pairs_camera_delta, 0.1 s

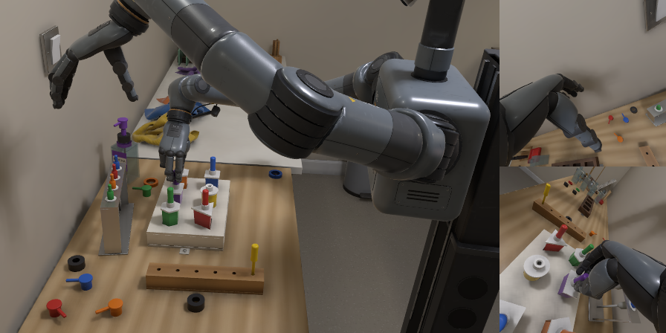R -190 21 1284, -9 88 47, -16 45 -88, 13, tips 16 30 124, 25 59 125, 6 60 125, -14 43 56. L -265 -124 846, -6 88 47, 98 -4 21, 96, tips 17 13 122, 29 -106 123, 6 -107 125, -18 -107 121. Base. Camera 764, 6 -88 -47

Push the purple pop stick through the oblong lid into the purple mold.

R: position x=+0 y=+0 z=+0 grip=+18 thumb thumb_x=+0 thumb_y=-8 thumb_z=+0 index index_x=+1 index_y=+11 index_z=+0 middle middle_x=+0 middle_y=+9 middle_z=+0 ring ring_x=+0 ring_y=-3 ring_z=+6 | L: position x=+0 y=+0 z=+0 | base forward=+0 left=+0 turn_left=+0.0
